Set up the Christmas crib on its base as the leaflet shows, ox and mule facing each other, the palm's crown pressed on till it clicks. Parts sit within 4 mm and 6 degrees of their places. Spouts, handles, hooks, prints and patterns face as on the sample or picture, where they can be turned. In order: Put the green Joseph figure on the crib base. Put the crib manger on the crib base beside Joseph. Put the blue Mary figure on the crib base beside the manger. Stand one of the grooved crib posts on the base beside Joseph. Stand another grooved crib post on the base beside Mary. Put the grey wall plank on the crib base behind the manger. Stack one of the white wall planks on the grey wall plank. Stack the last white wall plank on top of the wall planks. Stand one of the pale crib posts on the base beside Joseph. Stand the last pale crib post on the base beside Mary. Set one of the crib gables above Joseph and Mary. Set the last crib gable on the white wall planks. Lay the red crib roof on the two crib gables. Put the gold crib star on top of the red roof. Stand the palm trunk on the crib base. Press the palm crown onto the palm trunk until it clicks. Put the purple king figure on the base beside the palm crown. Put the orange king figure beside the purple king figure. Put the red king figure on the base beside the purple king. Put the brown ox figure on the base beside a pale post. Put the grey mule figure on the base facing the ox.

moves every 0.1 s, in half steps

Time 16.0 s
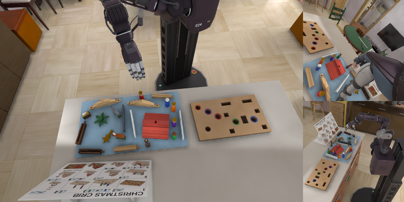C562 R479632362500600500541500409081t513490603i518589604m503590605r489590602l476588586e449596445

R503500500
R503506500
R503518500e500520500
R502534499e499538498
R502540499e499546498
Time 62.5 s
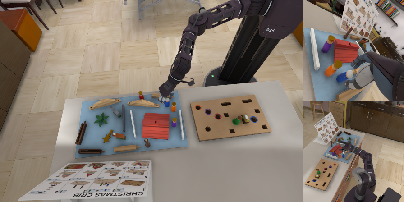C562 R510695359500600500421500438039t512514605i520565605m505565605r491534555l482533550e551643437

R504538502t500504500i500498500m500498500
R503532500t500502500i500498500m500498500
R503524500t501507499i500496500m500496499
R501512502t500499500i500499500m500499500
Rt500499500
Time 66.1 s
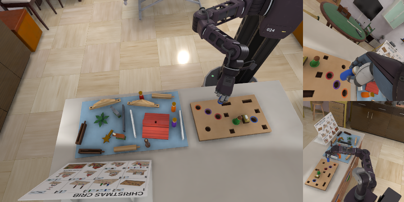C562 R574668344500600500470500405016t513525604i520554605m505554605r492535548l482534544e554633430

R608498475499472498500e525494454
R608500475499472498500
R606498476500472500500
R606500476500472500500
R604510476500472500500
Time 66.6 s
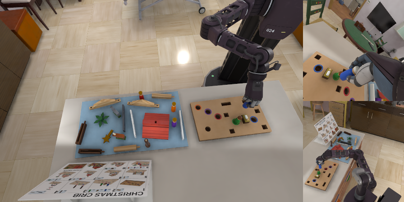C562 R602669338500600500494500400016t513525604i520554605m505554605r492535548l482534544e562632417

R602526477500474500500
R589548480499476498500
R571568484499482498500e532534466
R547580491500488500500e522538480
R529582495500492500500e516536487
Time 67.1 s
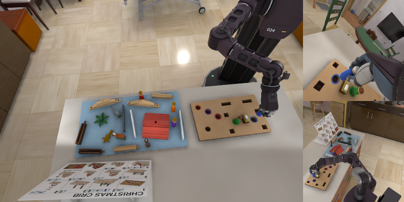C562 R620685334500600500511500401016t513525604i520554605m505554605r492535548l482534544e571639407

R513570500e507536497
R506550501
R501526502
R501510502
hold
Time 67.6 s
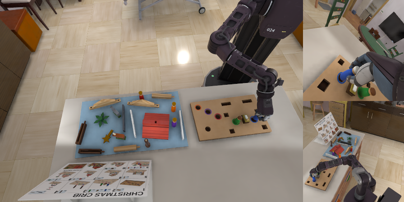C562 R621694334500600500512500401016t513525604i520554605m505554605r492535548l482534544e572645407

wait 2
R501502502497500503500
R501506502495500504500
R501510502497500505500
R501510502497500505500
R504510502
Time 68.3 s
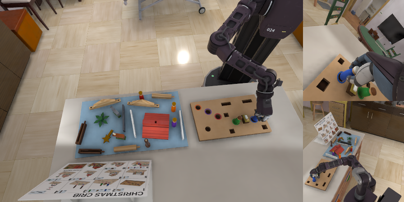C562 R621696334497600497512498401016t513525604i520554605m505554605r492535548l482534544e572647407

R501510502498500501500
R501512502
R501512502
R503510500
R503508500
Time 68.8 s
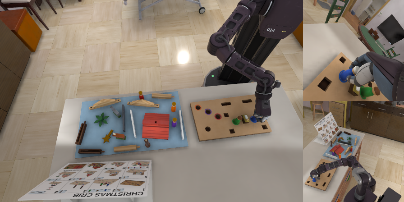C562 R621699334497600497512497401016t513525604i520554605m505554605r492535548l482534544e572648407

R501508502
R501506502
R501506502
R503506500
R503504500
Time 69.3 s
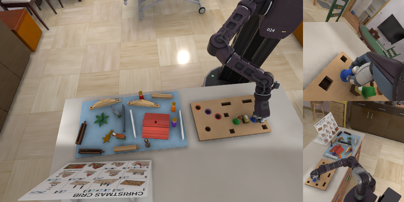C562 R621701334497600497512497401016t513525604i520554605m505554605r492535548l482534544e572650407

hold
hold
Rt501509497i499494498m500495498
Rt500501500i500500501m500499500
Rt500498500i500502500m500502500
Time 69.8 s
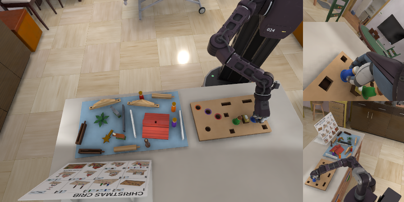C562 R621701334497600497512497401018t513524604i520555606m505554605r492535548l482534544e572650407

Rt500496500i500504500m500505500
Rt500493500i500508499m500509500r500500502l500500501
Rt500492500i500508500m500508500r500499503
Rt500495500i500504500m500505500l500499504
Rt500498500m500501500r500499505
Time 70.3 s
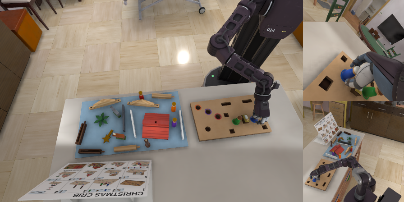C562 R621701334497600497512497401035t512516604i520563605m505563605r492534551l482533546e572650407

R501486502
R501464502
R496438501500502500500l501500501
R488418502500508497500r500500501l501500501e490452500
R471422503501516494500l500500501
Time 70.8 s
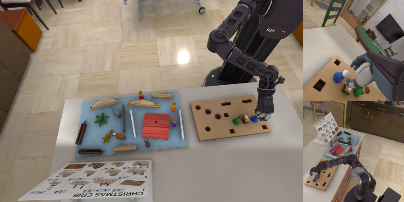C562 R619688334498600497509497400034t512516604i520562605m505563605r492533555l482532548e571644407

R451446503501526492500l500500501
R436472503501532489500l500500501
R431488504498534488500l500500501
R431496504498534488500
R433500503498534488500
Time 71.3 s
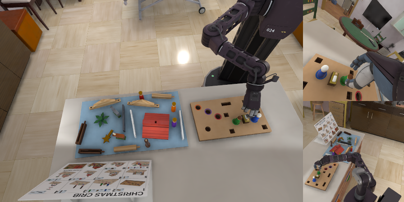C562 R604682334507600496483497402034t512516604i520562605m505563605r492533555l482532549e564641414

R433500503498534488500
R433500506496536488500
R433498506494536489500e480500529
R433498506494534489500e481498528
R433500506494534489500e483500527
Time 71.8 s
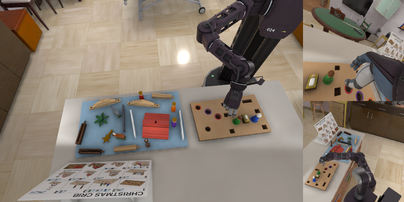C562 R584682334516598488450498413034t512516604i520562605m505563605r492533555l482532550e559642421

R434500504494534489500
R434498504492534491500
R437498505494534492500
R444498504494530492500
R453500505495526494500
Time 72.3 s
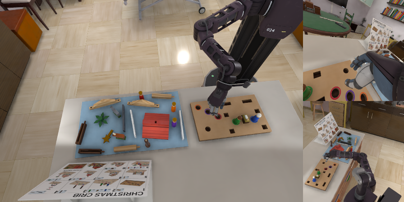C562 R567682335520595478427499431034t512516604i520562605m505563605r492533555l482532550e556643426

R468500505495518497500
R487498503
hold
R503498500
hold
B501498500
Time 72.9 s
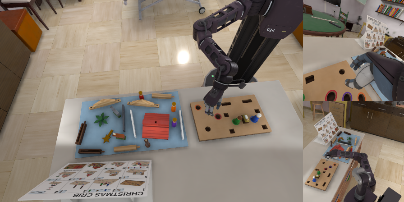C562 R564683335519595475423498436034t512516604i520562605m505563605r492533555l482532550e555644427

B502493500
B505486500
B508479501
B511471501
B513464501
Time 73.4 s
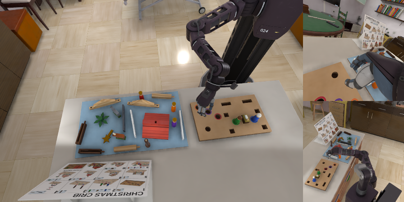C562 R554682334519595475424498435034t512516604i520562605m505563605r492533555l482532550e546644426

B515458501
B516453501
B518449501
B520444501
B522441502
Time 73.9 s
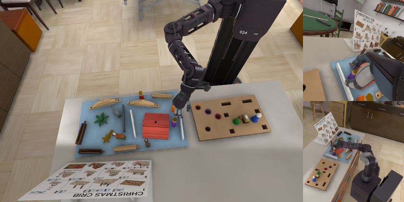C562 R529682333519595475424498435034t512516604i520562605m505563605r492533555l482532550e519644425

B522438502
B523437502
B523435501
B523435501
B523436501
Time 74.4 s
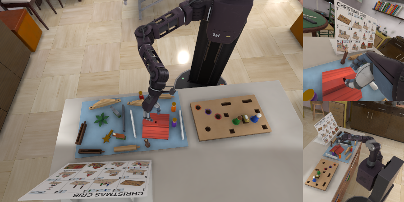C562 R493683330520595475424498435034t512516604i520562605m505563605r492533555l482532550e484644422

B523438502
B521441502
B520443502
B519447501
B517453501
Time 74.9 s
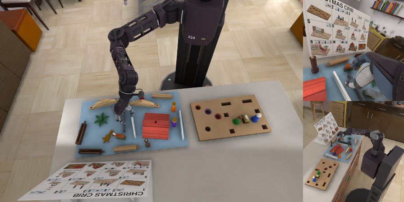C562 R458683327520595475425499434034t512516604i520562605m505563605r492533555l482532550e451644419

B515459501
B513465501
B510471500
B507478500
B505486501
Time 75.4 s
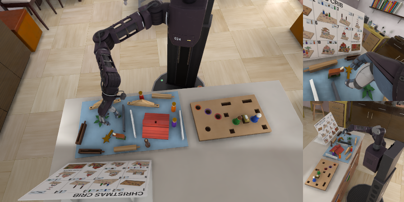C562 R442683325520595475425499434034t512516604i520562605m505563605r492533555l482532550e432644417

B503493501
hold
hold
hold
hold
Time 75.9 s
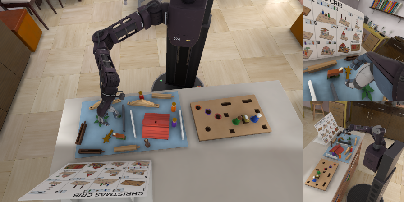C562 R441682325520595475425498434034t512516604i520562605m505563605r492533555l482532550e430644417

hold
hold
hold
R481498502497510497500t500501500
R458498503493522495500
R440498505491530495500
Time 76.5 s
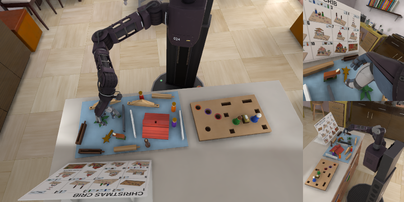C562 R437682325520594472420499439034t512516604i520562605m505563605r492533555l482532550e430644418

R433498506491534495500
R430498505489536493500
R428498504488536494500
R428498504486538496500
R431500504487538497500
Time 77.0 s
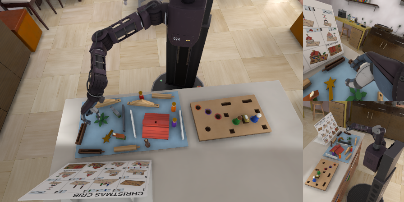C562 R418682325514589457405499468034t512516604i520562605m505563605r492533555l482532550e429646420

R431502504487538497500e503502497
R431504504487536497500e504498492
R430516505487536500500
R434534504487536500500
R448558503490530500500
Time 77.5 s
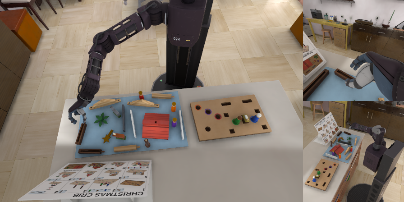C562 R399686325500584445400500500034t512516604i520562605m505563605r492533555l482532550e431648417

R467574501493520501500
R486570501
R497556503
R501530502
hold
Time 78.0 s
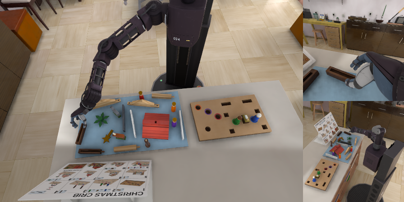C562 R394702325495582443400500509034t512517604i520562605m505563605r492533555l482532550e435655414

hold
hold
hold
R501514502498502501500
R501528502
R503534500
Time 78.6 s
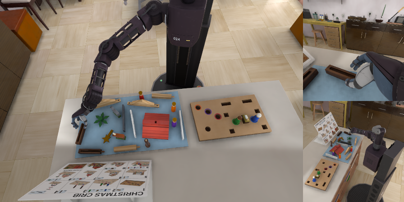C562 R394705325494582443400500510034t512517604i520562605m505563605r492533555l482532550e436657413

R503526500
hold
R503502503
hold
hold
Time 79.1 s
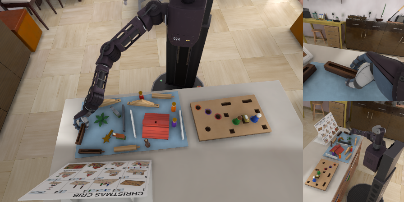C562 R394708325494582443400500510034t512517604i520562605m505563605r492533555l482532550e437659413

Rt500505500i500495500m500495500
hold
Ri500495500m500495500
Rt500504500i500495500m500495500
Rt500504500i500495500m500495500
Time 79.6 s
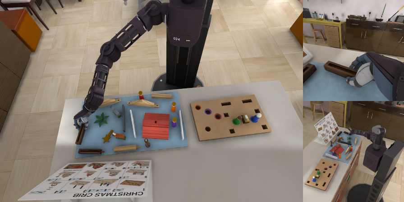C562 R394708325494582443400500510021t513522604i520556605m505556605r492533555l482532550e437659413

Ri500495500m500495500
Rt500499500i500499500m500499500
Rt501508498i499496499m500497498
Rt501516495i499493498m500493497r500500498l501501498
Rt502522493i499490497m500491496
R501494502t502520493r500500497
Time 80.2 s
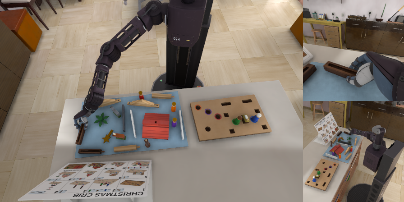C562 R394708325494582443400500510017t513524604i520554606m505554605r492533553l483533548e437659413

R501478502t502520493i498489496m500490496l500500498
R501456502r500500498
R503434500r500500498l500500498e483466508
R503416500e482458512
R501412502m499490496r500500498l500500498e483460508
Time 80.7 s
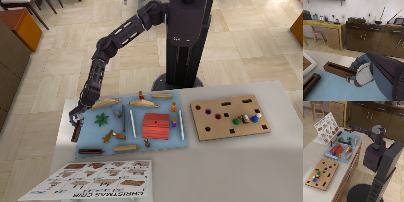C562 R394694325494582442400500510017t513524604i519553605m506554605r492533551l482533545e434653415

R503414500e488464507
R503426500
R503440500r500501498l500501499
R501466502
hold
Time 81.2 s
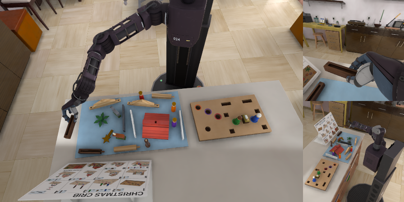C562 R394680325494582443400500510017t513524604i519553605m506554605r492534548l482534544e431646415

hold
Rr499501499l500501499
Rl501499501
R504496502
hold
Rl501499501
R501498502l501499501
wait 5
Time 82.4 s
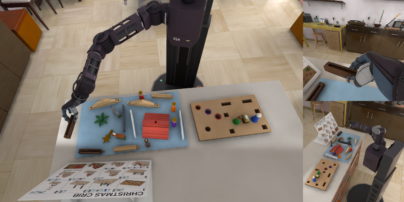C562 R394680325494582443400500510017t513524604i519553605m506554605r491535547l483533545e431646416

B499502500
B498506500
B496512500
B493519500
B490526500
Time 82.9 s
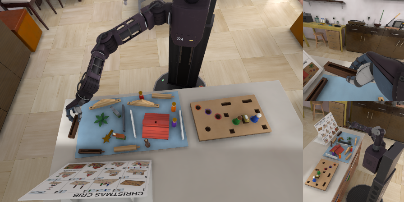C562 R400680326494582443400500510017t513524604i519553605m506554605r491535547l483533545e436646416

B488532500
B486538500
B485544500
B483548500
B481553499
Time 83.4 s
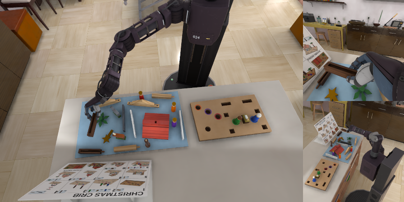C562 R421680327494582443400500510017t513524604i519553605m506554605r491535547l483533545e459646418

B479557499
B478561500
B477563500
B476566500
B475568500
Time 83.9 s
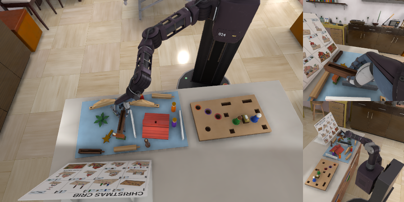C562 R459680330494582443400500510017t513524604i519553605m506554605r491535547l483533545e493646420

B475570500
B475569500
B474570499
B475569499
B476567500
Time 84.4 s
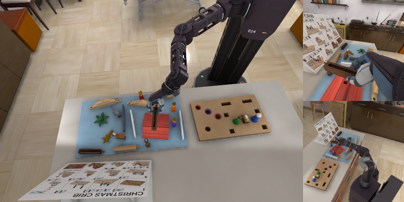C562 R499679334494582443401500510017t513524604i519553605m506554605r491535547l483533545e532646424

B477565500
B477562500
B478559500
B480555500
B481552500
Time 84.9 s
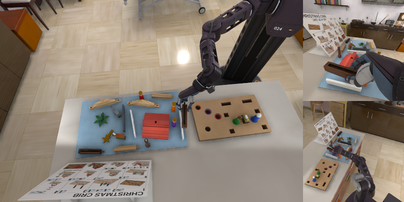C562 R532679336494582443401500510017t513524604i519553605m506554605r491535547l483533545e567646426

B483546500
B485540500
B488535499
B490529500
B492523500
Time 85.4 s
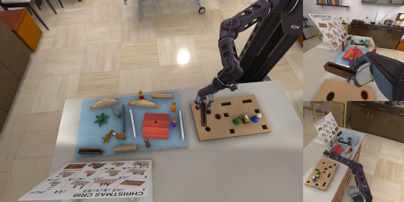C562 R553679338494582443401500510017t513524604i519553605m506554605r491535547l483533545e589646428

B494516500
B496509500
hold
hold
hold
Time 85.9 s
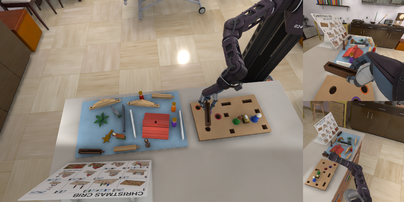C562 R556680338494582443401500510017t513524604i519553605m506554605r491535547l483533545e594646428

hold
hold
hold
hold
R507496497507490499500
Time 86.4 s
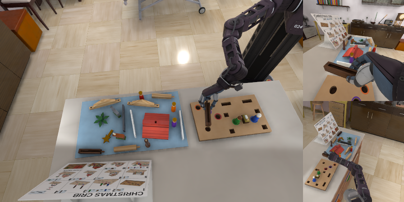C562 R556680338494582443400500510017t513524604i519553605m506554605r491535547l483533545e594646428

R514496492516482500500
R518494488523476500500
R520494487526472500500
R520494487524470501500
R521496488525470503500
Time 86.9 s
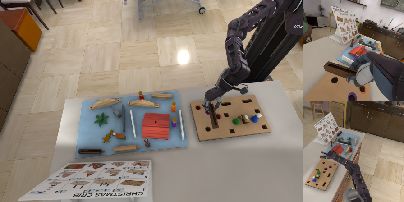C562 R560679335505591459401500488017t513524604i519553605m506554605r491535547l483533545e597643423

R521496488525472506500
R523494487525470506500
R523496487526470507500
R523494487525470508500
R523496487523470510500
